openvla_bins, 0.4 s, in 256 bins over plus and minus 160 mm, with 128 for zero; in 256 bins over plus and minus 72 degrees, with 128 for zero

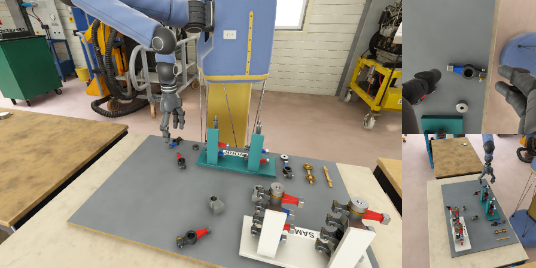R -121 -12 903, 2 86 52, 30 -50 81, 92, tips 0 -58 177, 15 56 178, -15 56 178. Base. Camera 525, -1 -86 -51

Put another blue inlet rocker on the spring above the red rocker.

126 150 140 128 128 129 154 128 128 128 128 128 128 128 128 128 128 128 128
